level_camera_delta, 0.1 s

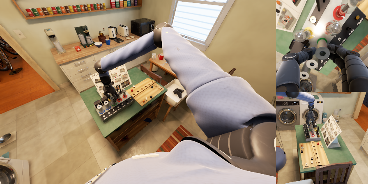R -244 721 537, 0 100 -1, 94 0 -34, 31, tips 0 -28 176, 15 26 178, -15 26 177. Base. Head -17 49. Camera 1719, 1 76 65, 100 -1 0

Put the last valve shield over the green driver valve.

R500505500500500500485t500520493i500482494m500484495 B500500500
